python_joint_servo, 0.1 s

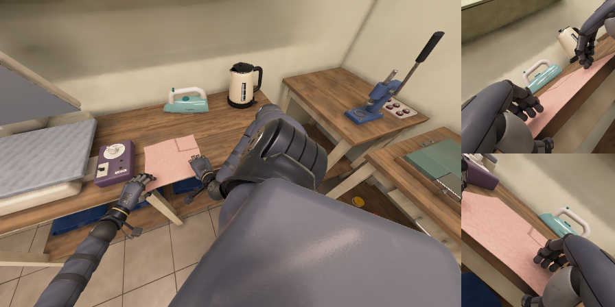R joints 24 63 -88 125 -33 -96 120, 382 -333 -1, 43 -27 -86, 73 -46 50, 50, tips 15 14 124, 21 79 125, 4 79 125, -12 80 122, -28 82 109. L joints 52 7 -93 56 5 29 48, 514 -186 0, 12 -69 -71, -12 70 -70, 40, tips 15 -19 124, 21 -74 125, 4 -74 125, -12 -75 122, -28 -77 110. Torso joints 675. Camera 82 -67 618, 25 -54 -80, -91 -42 0
right.servo_j([0.424, 1.098, -1.543, 2.174, -0.576, -1.667, 2.097])
right.gripper.move(0.050)
right.move_thumb(0.015, 0.014, 0.124)
right.move_index(0.021, 0.079, 0.125)
right.move_middle(0.004, 0.079, 0.125)
right.move_ring(-0.012, 0.080, 0.122)
right.move_little(-0.028, 0.082, 0.109)
left.servo_j([0.906, 0.121, -1.625, 0.973, 0.092, 0.500, 0.840])
left.gripper.move(0.040)
left.move_thumb(0.015, -0.019, 0.124)
left.move_index(0.021, -0.074, 0.125)
left.move_middle(0.004, -0.074, 0.125)
left.move_ring(-0.012, -0.075, 0.122)
left.move_little(-0.028, -0.077, 0.110)
torso.move(0.675)

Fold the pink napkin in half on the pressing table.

right.servo_j([0.536, 1.096, -1.671, 2.174, -0.545, -1.693, 2.142])
right.gripper.move(0.043)
right.move_thumb(0.015, 0.020, 0.124)
right.move_index(0.021, 0.074, 0.125)
right.move_middle(0.004, 0.074, 0.125)
right.move_ring(-0.012, 0.075, 0.122)
right.move_little(-0.028, 0.077, 0.109)
left.servo_j([0.906, 0.119, -1.625, 0.970, 0.092, 0.502, 0.840])
left.gripper.move(0.034)
left.move_thumb(0.015, -0.024, 0.124)
left.move_index(0.021, -0.069, 0.125)
left.move_middle(0.004, -0.070, 0.125)
left.move_ring(-0.012, -0.070, 0.122)
left.move_little(-0.028, -0.073, 0.110)
torso.move(0.676)
